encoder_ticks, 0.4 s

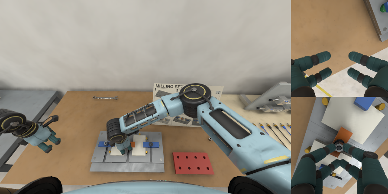R joints 81 -9 -112 95 79 -71 -101, 273 115 82, 0 0 -100, -88 -47 0, 11, tips 19 -14 130, 19 13 131, -19 6 127, -19 -5 127. L joints 82 115 -100 129 -99 75 -110, 273 450 161, 0 1 -100, -58 -82 -1, 29, tips 19 23 109, 19 -23 109, -19 -23 109, -19 23 109. Torso joints 821. Base. Head 0 50. Camera 130 3 667, 65 0 -76, 0 -100 0
2969,1946,779,3129,2944,1239,902,11,19,-14,130,19,13,131,-19,6,127,-19,-5,127,2985,3353,911,3518,923,2898,799,29,19,23,109,19,-23,109,-19,-23,109,-19,23,109,821,0,0,2048,2047,2614

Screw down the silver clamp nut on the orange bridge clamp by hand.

2940,1962,809,3103,2929,1213,1315,0,19,1,124,19,-12,118,-19,-8,119,-19,9,119,2983,3352,908,3517,921,2895,800,30,19,23,109,19,-23,109,-19,-23,109,-19,24,108,823,0,0,2048,2048,2614
